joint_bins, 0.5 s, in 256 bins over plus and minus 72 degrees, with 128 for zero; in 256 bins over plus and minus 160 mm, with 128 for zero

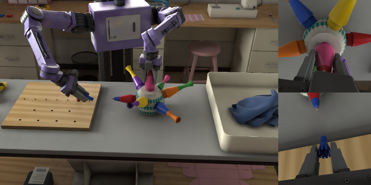R joints 136 56 19 92 5 -64 114, 527 -297 84, 11 68 -72, 94 -31 -15, 27. L joints 109 0 72 48 81 109 159, 603 1 168, 0 0 -100, -51 -86 0, 40. Torso joints 626. Base. Camera 1866 -440 940, -81 25 -53, 29 96 0

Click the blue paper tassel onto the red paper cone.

96 131 153 123 157 129 101 63 128 128 128 128 128 128 128 94 128 128 128 128
